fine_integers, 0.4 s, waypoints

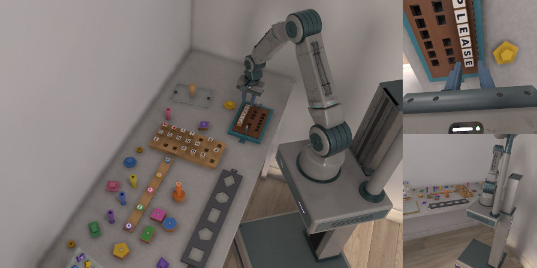R 180 -439 68, 0 0 -100, 77 -64 0, 28. Base. Camera 771 822 1413, -19 -63 -75, -97 24 5
18040,-43922,6832,-28408,-13410,-38,2758,0,0,0

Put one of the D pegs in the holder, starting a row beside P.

23329,-40069,9093,-30042,-9103,49,2758,9,0,2
